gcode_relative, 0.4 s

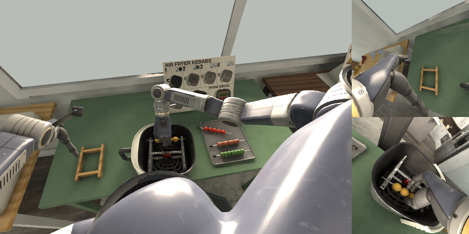R 430 53 892, 1 3 -100, -91 41 0, 23, tips 15 28 124, 24 66 125, 6 66 125, -10 40 62, -22 39 56. L 503 403 1073, 0 0 -100, -97 -25 0, 96, tips 17 30 115, 23 -122 116, 4 -123 122, -14 -122 116, -34 -117 93. Base. Camera 79 195 1573, 53 -29 -80, -48 -88 0

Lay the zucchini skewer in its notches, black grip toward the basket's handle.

T1 G91 G1 X-0.5 Y-0.3 Z4.5 A0.0 B0.0 C0.0 S24.0
T1 M100 (ring) 0.0 -0.3 1.2
T1 M100 (little) 0.3 -0.3 2.1
